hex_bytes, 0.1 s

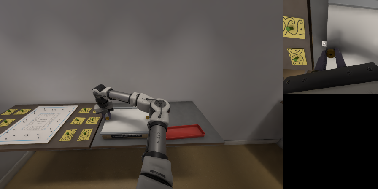R -248 509 482, 0 100 0, 94 0 34, 24. Base. Camera 590, 0 54 84, 100 0 0

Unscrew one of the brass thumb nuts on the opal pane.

8037FA7FF7F77FF682AE6800800800
